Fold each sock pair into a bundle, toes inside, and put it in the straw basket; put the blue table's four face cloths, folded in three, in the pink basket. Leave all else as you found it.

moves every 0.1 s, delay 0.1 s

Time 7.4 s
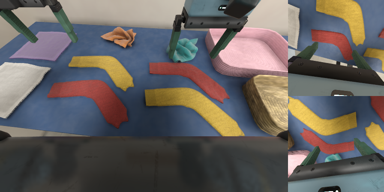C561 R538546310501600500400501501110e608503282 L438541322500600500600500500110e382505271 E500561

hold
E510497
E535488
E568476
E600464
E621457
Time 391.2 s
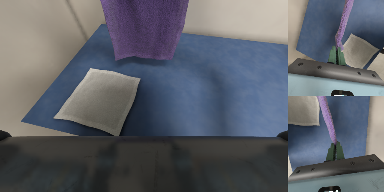C561 R532516343476595521503480598005e595505290 L476516343524595521501521402004e411504290 E500561

hold
hold
hold
hold
B500498500
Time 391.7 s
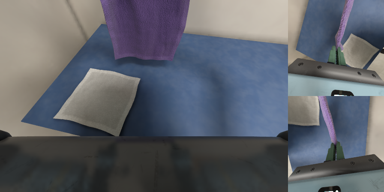C561 R532516343476595521503480598005e595505290 L476516343524595521501521402004e411504290 E500561

B500495499
B501492498
B501489496
B501485496
B501482495
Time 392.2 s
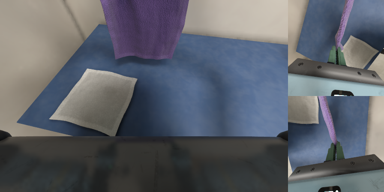C561 R532516343476595521503480598005e595505290 L476516343524595521501521402004e410504290 E500561

B501479495
B501477494
B501474493
B501472492
B501470492
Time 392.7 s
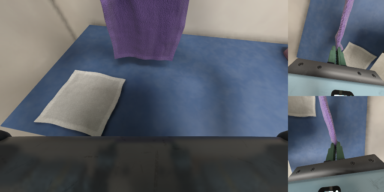C561 R532516343476595521503480598005e594505290 L476516343524595521501521402004e409504290 E500561

B502468491
B502466491
B502464491
B502463490
B502462489
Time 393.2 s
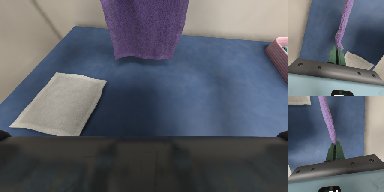C561 R532516343476595521503480598005e593505290 L476516343524595521501521402004e409504290 E500561

B501461489
B501460490
B502460490
B502461489
B502461489
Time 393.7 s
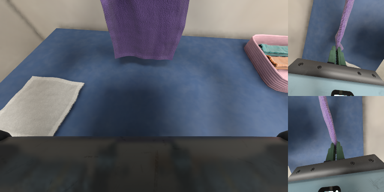C561 R532515343476595521503480598005e593505290 L476516343524595521502521402004e408504290 E500561

B502461490
B502462490
B502463490
B502465490
B501467491
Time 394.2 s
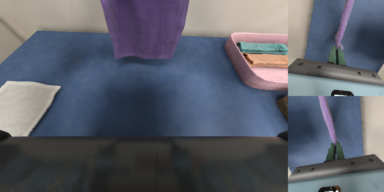C561 R532516343476595521503480598005e593505290 L476516343524595521502521402004e408504290 E500561

B501468492
B501470492
B502472493
B502475493
B501478494
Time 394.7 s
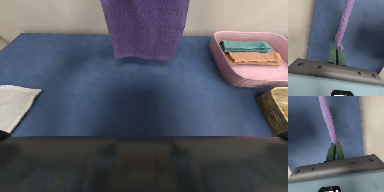C561 R532516343476595521503480598005e594505290 L476516343524595521502521402004e409504290 E500561

B501481495
B501483496
B501486496
B500490497
B500493498
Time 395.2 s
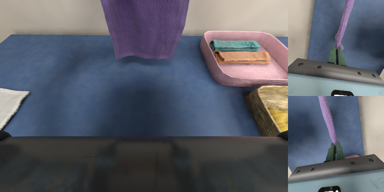C561 R532516343476595521503480598005e594505290 L476516343524595521502521402004e410504290 E500561

B500496499
hold
hold
hold
hold
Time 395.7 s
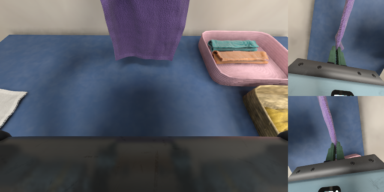C561 R532516343476595521503480598005e596505290 L476516343524595521502521402004e411504290 E500561

hold
hold
R500500500
hold
hold
